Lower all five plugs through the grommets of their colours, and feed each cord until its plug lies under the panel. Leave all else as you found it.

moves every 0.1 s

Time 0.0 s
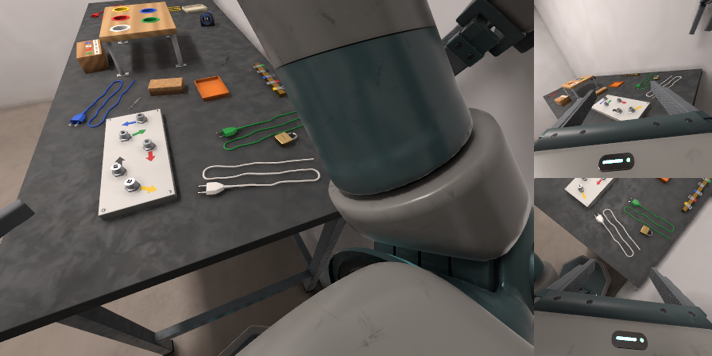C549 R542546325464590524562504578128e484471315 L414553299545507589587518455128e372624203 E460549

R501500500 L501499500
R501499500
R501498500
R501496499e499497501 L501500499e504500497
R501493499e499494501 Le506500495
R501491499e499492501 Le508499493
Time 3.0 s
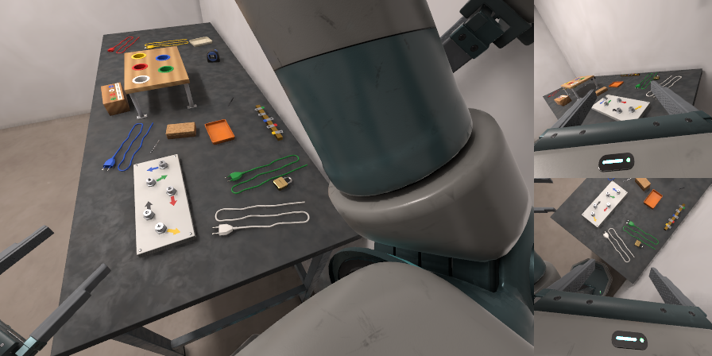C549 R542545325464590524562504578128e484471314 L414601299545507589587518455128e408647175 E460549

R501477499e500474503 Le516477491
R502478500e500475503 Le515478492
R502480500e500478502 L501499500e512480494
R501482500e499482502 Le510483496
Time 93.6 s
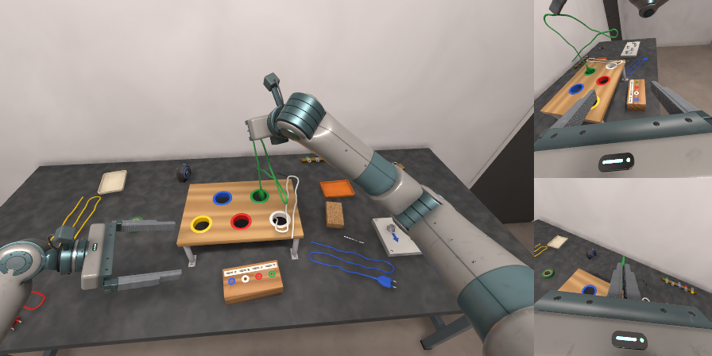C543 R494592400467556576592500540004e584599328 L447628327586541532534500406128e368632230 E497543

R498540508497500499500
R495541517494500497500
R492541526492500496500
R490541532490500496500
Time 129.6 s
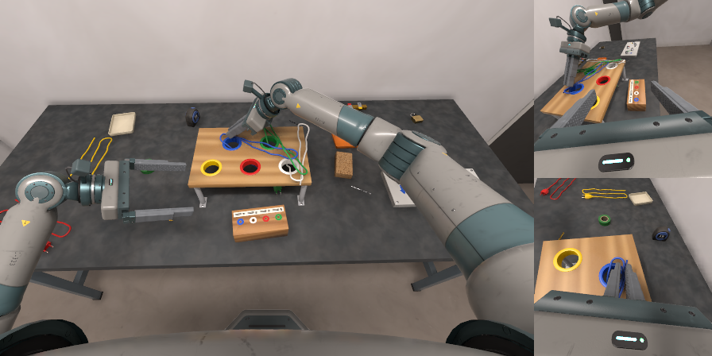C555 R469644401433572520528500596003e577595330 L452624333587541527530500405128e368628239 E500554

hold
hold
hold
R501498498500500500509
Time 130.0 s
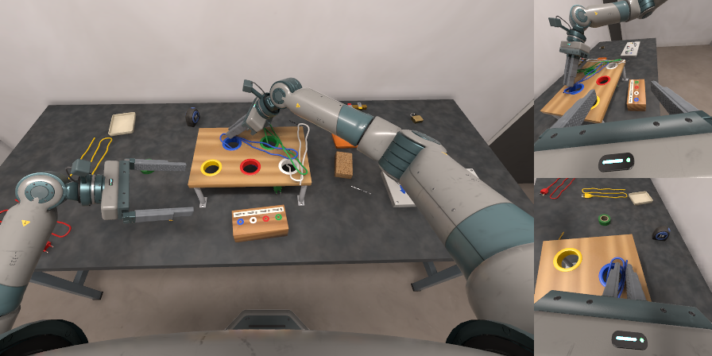C555 R469644401434572519528500596023e577595330 L452624333587541527530500405128e368628239 E500554

R502495498
R503489498
R505477498
R507466497
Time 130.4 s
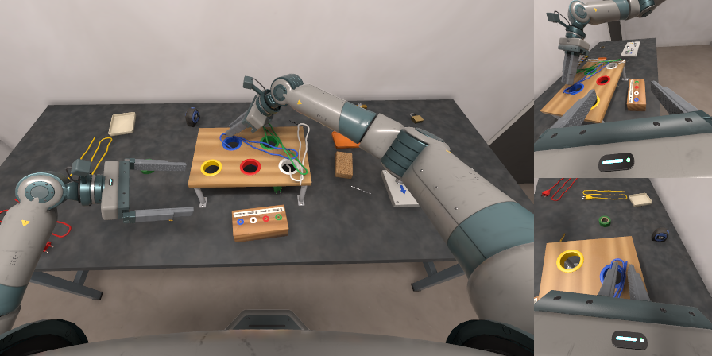C555 R470639401433572520528500596023e578593330 L452624333587541527530500405128e368628239 E500554

R509460497
R509461496500500500503
R506469497
R505481498
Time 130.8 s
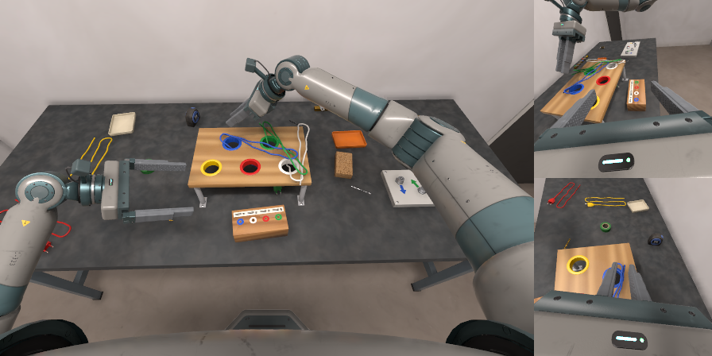C555 R472628400434572520529500596026e582587332 L452624333587541527530500405128e368628239 E500554

R502490499
hold
R501498498
hold
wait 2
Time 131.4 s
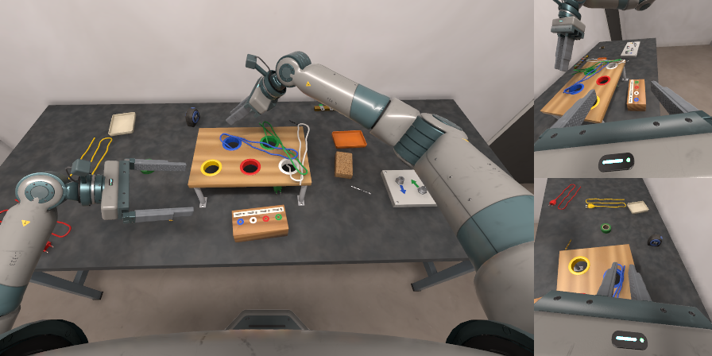C555 R473626400434572520528500596026e583586332 L452624333587541527530500405128e368628239 E500554

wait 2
R501499499 B500501500
B501505501
B501511503
B502518505
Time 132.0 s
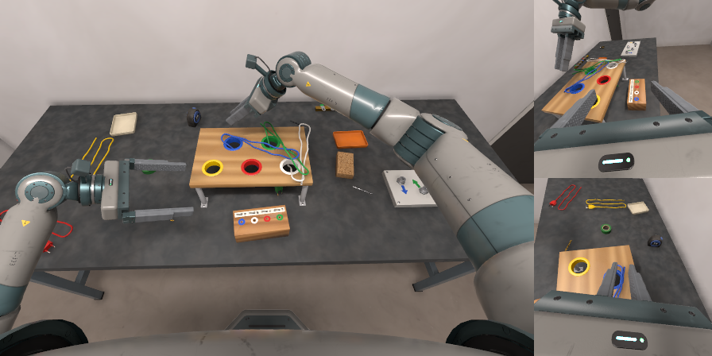C555 R472626400433572520528500596026e582586332 L451623333587541527530500405128e367628239 E500554

B502524506
B503531507
B504536509
B504542511
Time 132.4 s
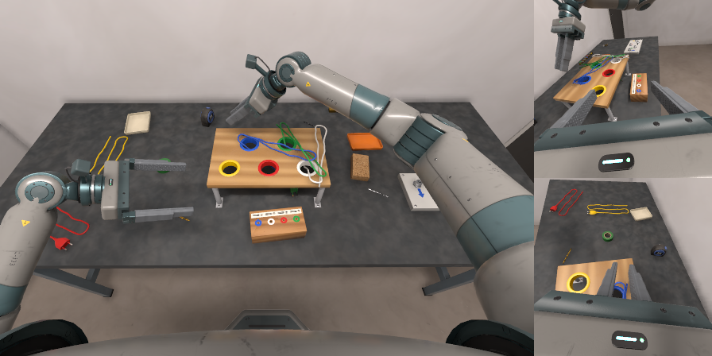C555 R472626400433572520528500596026e582586333 L451623333587541527530500405128e367628239 E500554

B504547512
B505552512
B506556514
B506560515
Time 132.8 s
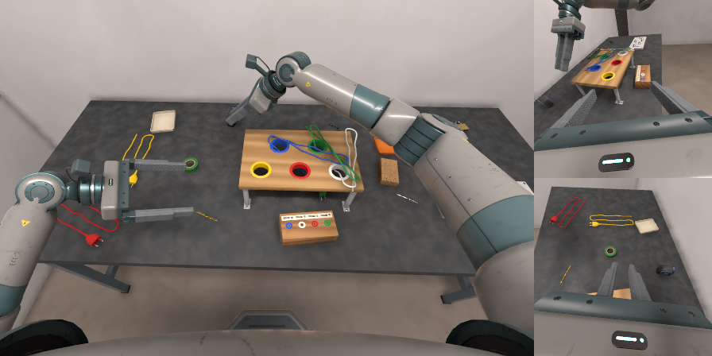C555 R472626400433572520528500596026e582586332 L452623333587541527530500405128e368628239 E500554

B506564516
B506567516
B506569517
B506571518
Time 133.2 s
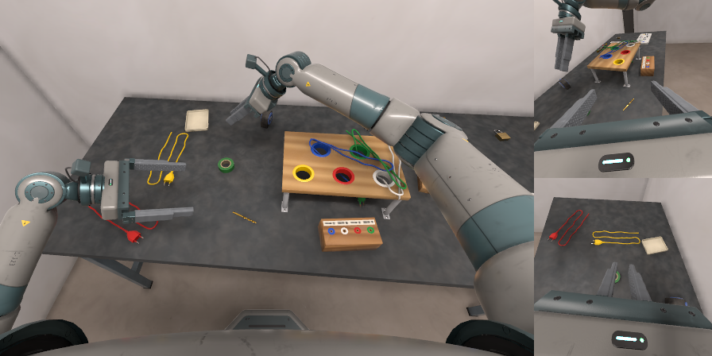C555 R473626400434572519528500596026e583586332 L452624332587541527530500405128e368628239 E500554

B506573519
B507573519
B507573518
B507573518
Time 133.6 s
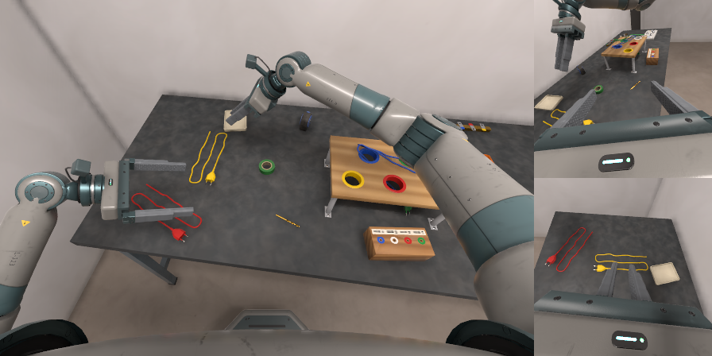C555 R473626400434572520528500596026e583586332 L452624332587541527530500405128e368628239 E500554

B506573518
B506571518
B506569517
B506566516
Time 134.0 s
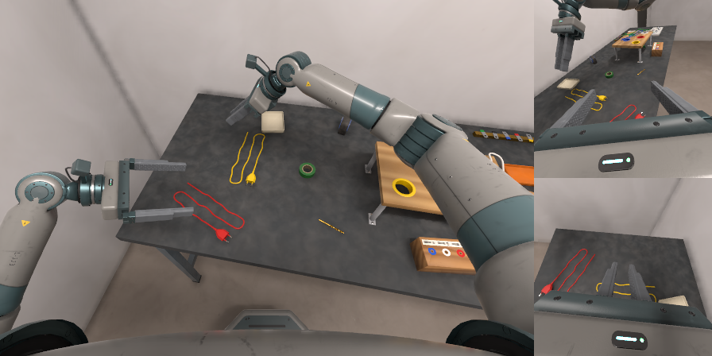C555 R473626400434572520528500596026e583586332 L452624332587540527530500405128e369628239 E500554

B506563516
B506559515
B505555514
B505550512
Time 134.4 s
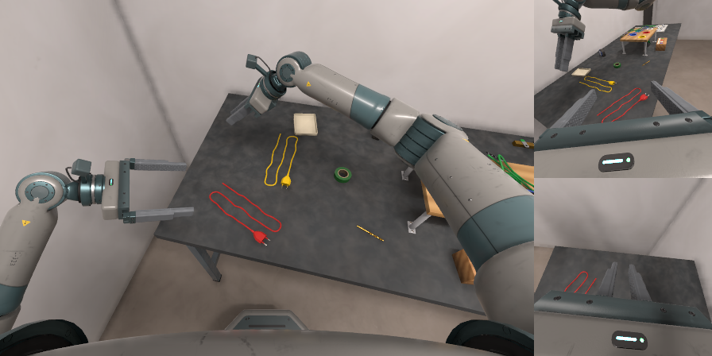C555 R473626400434572520528500596026e584586332 L452624332587541527530500405128e369628239 E500554

B504545511
B504540510
B503535509
B503529507
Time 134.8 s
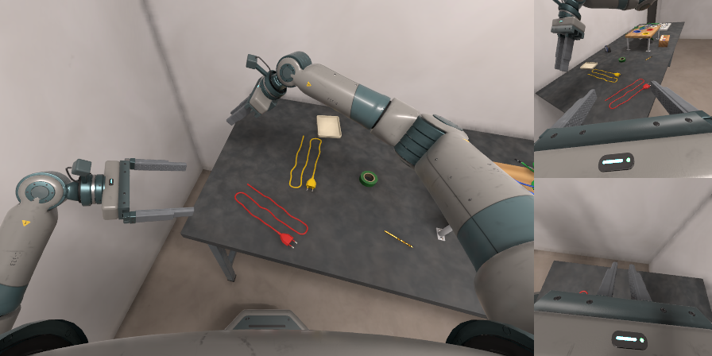C555 R473626400434572520528500596026e584586332 L452624332587541527530500404128e369628239 E500554

B502522506
B502516504
B501509502
hold
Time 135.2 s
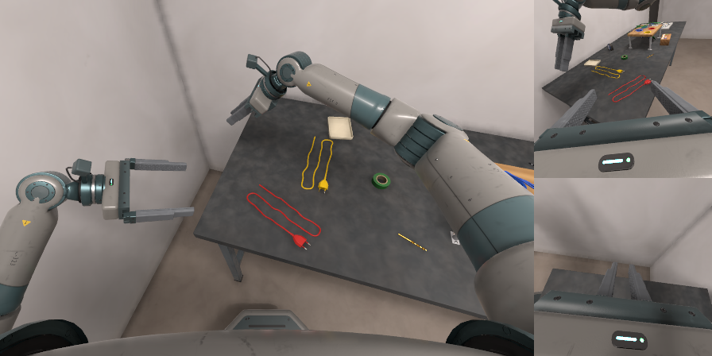C555 R473626400434572520528500596026e584586332 L452624332587540527530500404128e369628239 E500554

hold
R507501500500502501500
R513504502501505501503
R526510505502510502500
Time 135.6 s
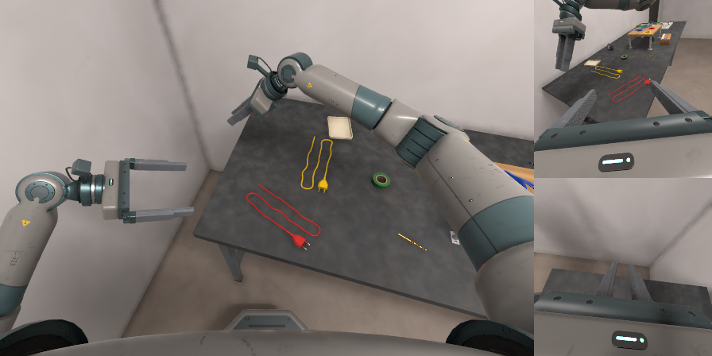C555 R474627400434572521530500595029e584587332 L452623333587541527530500405128e368628239 E500554

R539514508502514502503
R553519512503519503500
R561522514503522504503
R565524514504523505500
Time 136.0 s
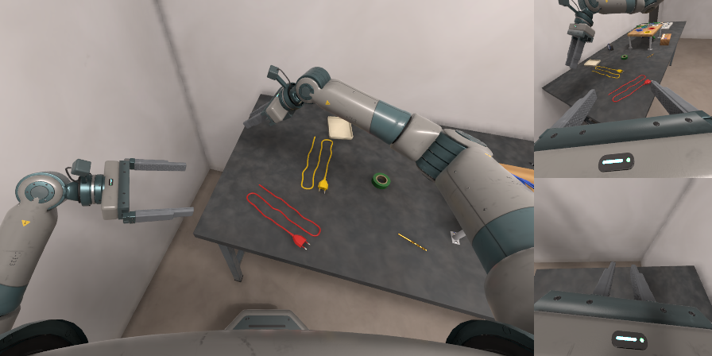C555 R489633404437569536548499588035e597592325 L452624333587541527530500405128e368628239 E500554

R565524514504524505504
R565524514504524504500
R565524515503524504503
R566525515503524504500
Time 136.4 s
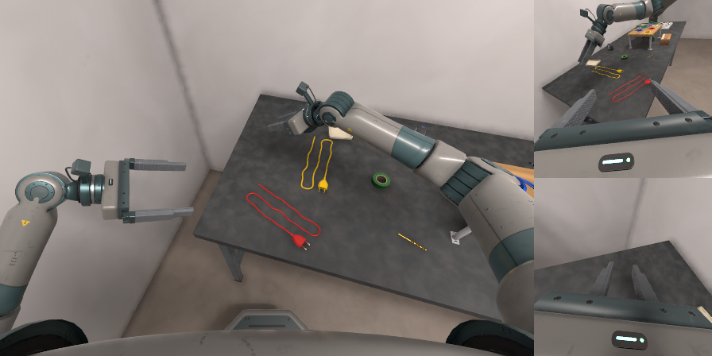C555 R511641409447564555571498571042e609601314 L452624333587541527530500405128e368628239 E500554

R565525514504523504500
R564526514504523504500
R562526513503521503500
R558527513502519502500e507520476
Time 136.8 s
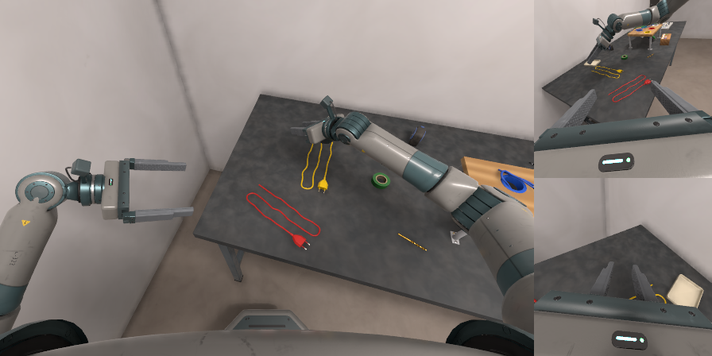C555 R532650414460560569587500550042e615610302 L452623333587541527530500405128e368628239 E500554

R554529512502516501503e505516480
R550530511501514500500e502514484
R547530510501513500500e500514486
R541526508501511500500
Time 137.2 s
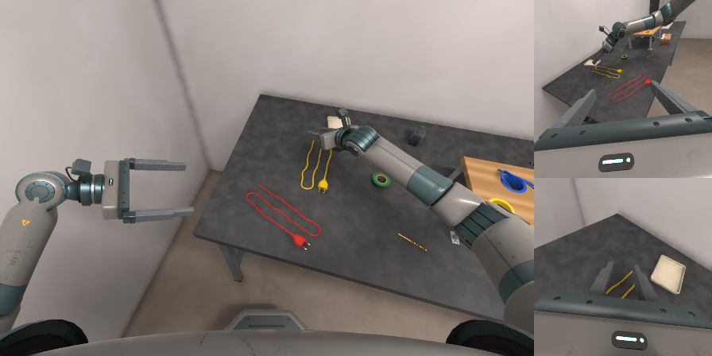C555 R550660418472559576594500535045e617615296 L452624333587541527530500405128e368628239 E500554

R533521506501509500500
R523513504
R513507502500504500500
hold
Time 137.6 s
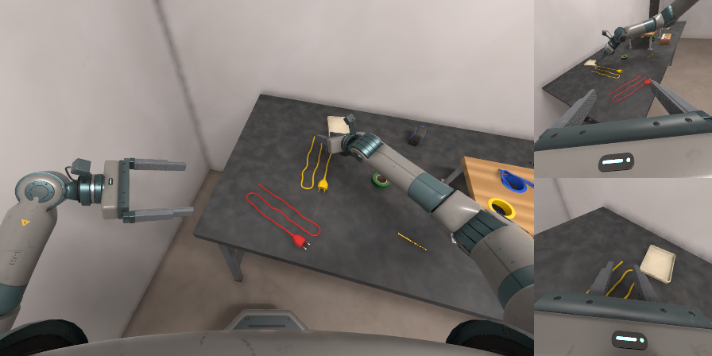C555 R559666419478559578596500527045e616617294 L452623333587541527530500405128e368628240 E500554

R502500500
hold
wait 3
R499499499
hold
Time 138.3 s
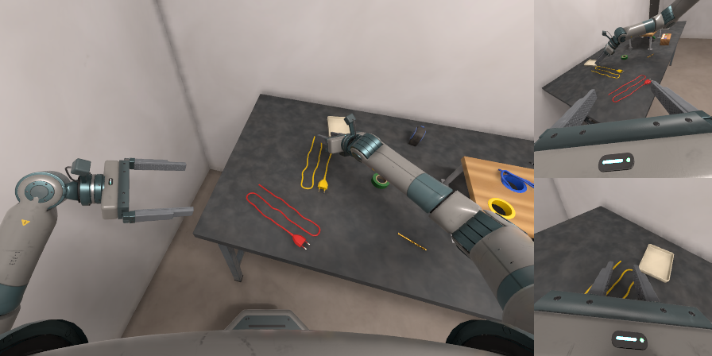C555 R559667420479559578597500526045e616618294 L452623333587541527530500405128e368628240 E500554

hold
hold
R499504502500500500493
R499510506500500500481
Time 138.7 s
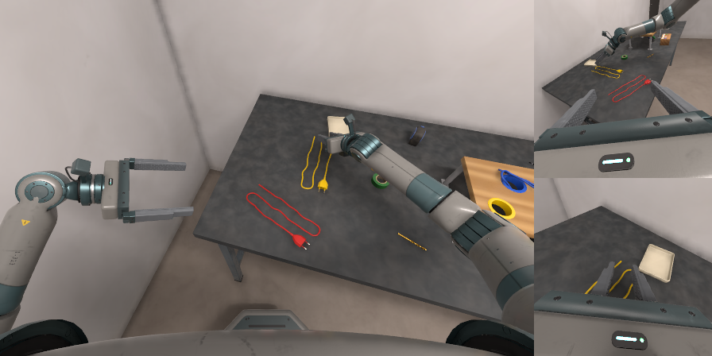C555 R559667420479559578597500526027e616618294 L452623333587541527530500405128e368628240 E500554

R499520510
R499526512
R499528510500500499500
R499525507
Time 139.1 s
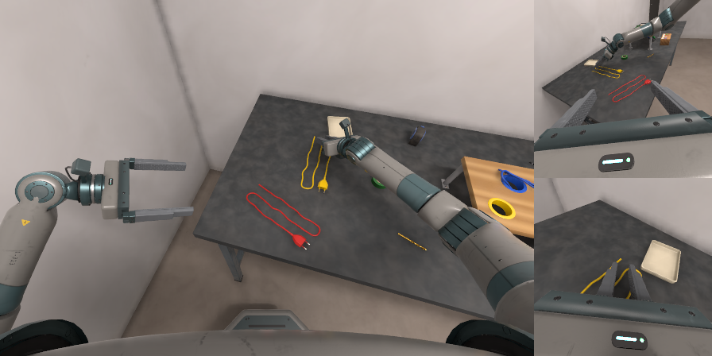C555 R559676424479559578597500526026e611620296 L452623333587541527530500405128e368628239 E500554

R500520503
R501516500500500500497
hold
hold
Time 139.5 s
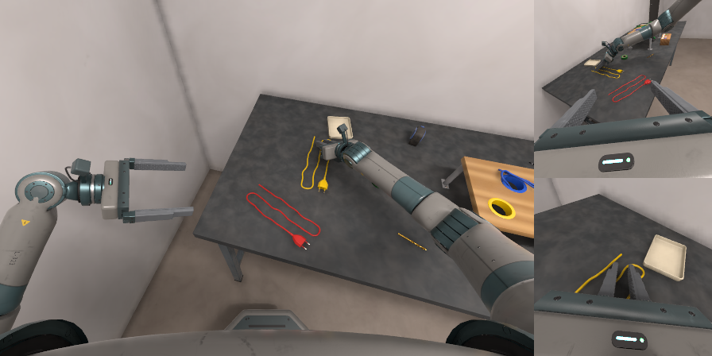C555 R559681425479559578597500526023e608621297 L452623333587541527530500405128e368628239 E500554

R500500499
R500499499500500500477
hold
hold
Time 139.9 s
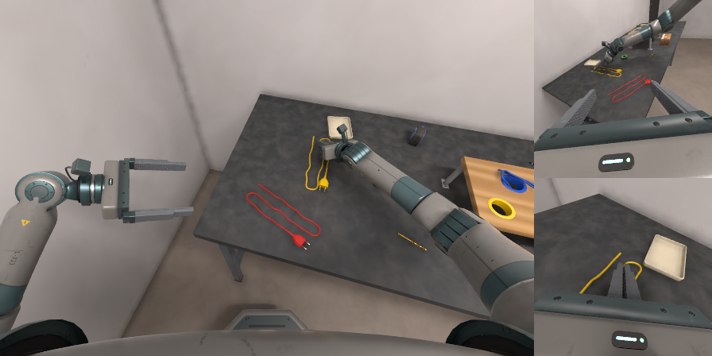C555 R558681425479559578597500526003e607621297 L452623333587541527530500405128e368628240 E500554

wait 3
R500497498
R500494498
R500489496
R500484495e508494499
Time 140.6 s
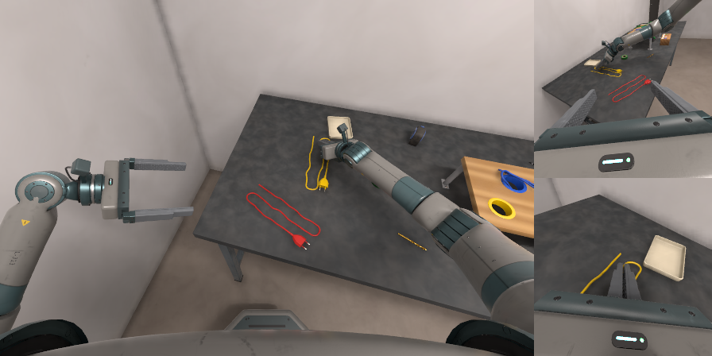C555 R558680424479559578597500526003e608621296 L452623333587541527530500405128e368628239 E500554

R500477492e512493498
R499472490e514492497
R499466487e516492495
R499461484e518492493
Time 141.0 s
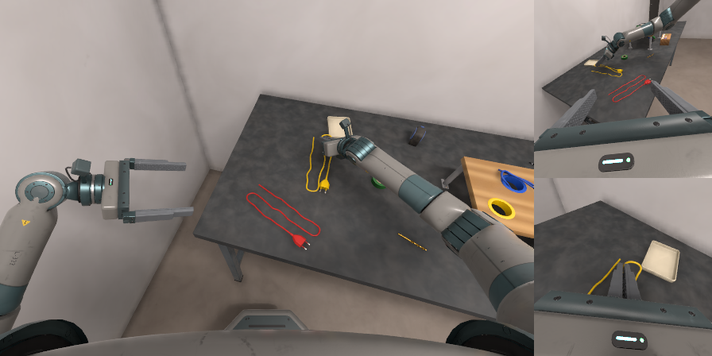C555 R558672421479559578597500526003e613619295 L452623333587541527530500405128e368628239 E500554

R498455480e521490492
R498450476e522488492
R497446472e523486492
R497443470e523485493
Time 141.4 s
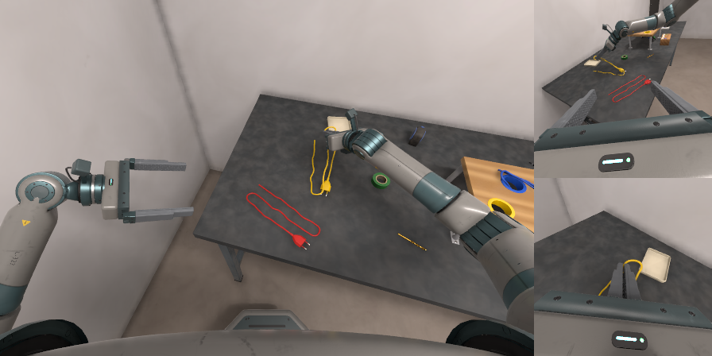C555 R557656414479559578597500526003e620616292 L452624333587541527530500404128e368628239 E500554

R497442469e522484495
R496442470e520483497
R496441471501500501500e518482499
R497441473e517480502
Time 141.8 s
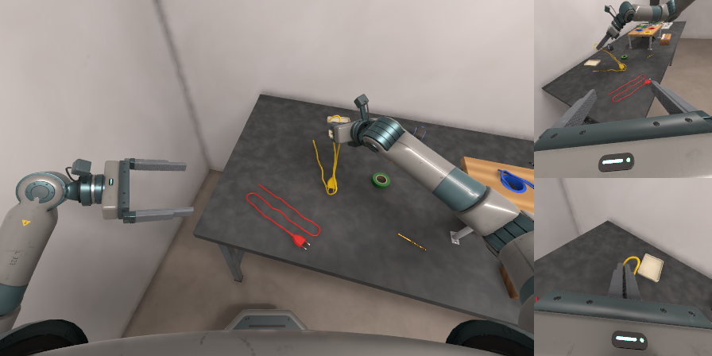C555 R556637404479559578597500526003e627610290 L452624333587541527530500404128e368628240 E500554

R498440476
R498439479501499500500
R498437483502499501500
R498435486
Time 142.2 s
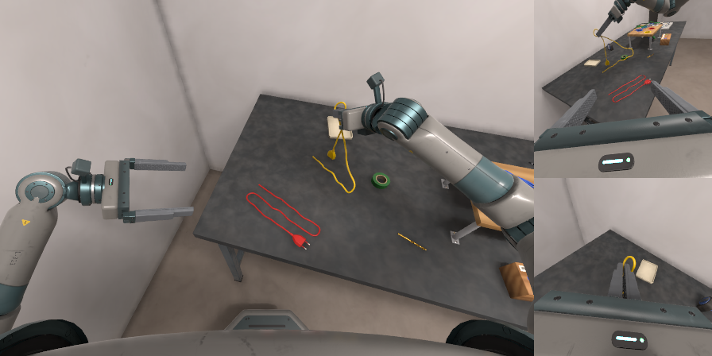C555 R555617397479557579597500526003e632603291 L452623333587541527530500405128e368628240 E500554

R499434489502500501500
R500433491503500501500e504471518
R500434493503500501500e503470519
R501434494503500501500e501470520
